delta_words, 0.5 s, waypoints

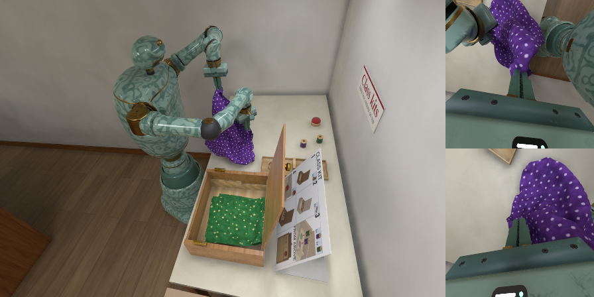R 22 806 947, 3 100 2, -85 3 -53, 2. L -103 589 1032, 1 100 -1, -98 2 22, 3. Base. Camera 959, -10 70 70, 99 14 0

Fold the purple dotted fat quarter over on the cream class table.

R left 64 up 93 near 40 tipaway 1 cw 12 tipright 4 close 1 L left 10 up 29 away 24 tipnear 1 tipright 5 close 3 B500500500
